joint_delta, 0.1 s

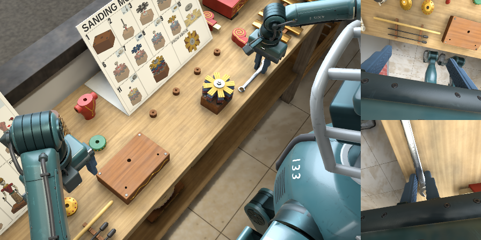R joints 107 73 -123 107 -90 73 123, 408 -383 16, 0 -1 -100, 100 -1 0, 16. L joints 111 60 -86 95 103 -111 38, 442 332 254, 0 0 -100, 0 -100 0, 110. Torso joints 255. Base. Camera 93 438 952, 34 -44 -83, -77 -63 2

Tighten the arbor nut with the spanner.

R497501500502498496501513 B500500500
